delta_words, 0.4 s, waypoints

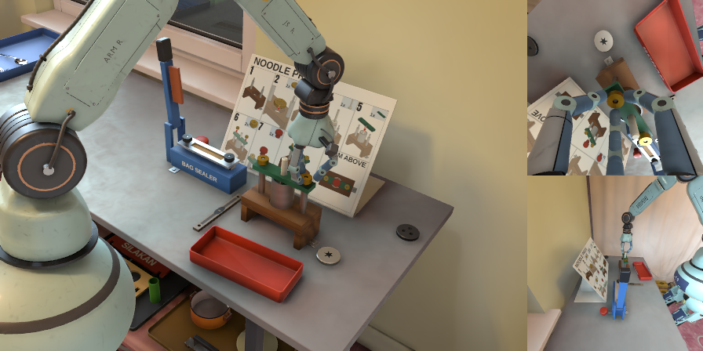R 122 668 955, 0 100 0, -99 0 15, 28, tips 0 -22 146, 19 11 146, -19 11 147. Base. Camera 1586, 3 58 82, 100 -5 0

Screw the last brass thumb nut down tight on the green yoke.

R down 5 ccw 9 close 20t500505500i497499500m505497499 B500500500
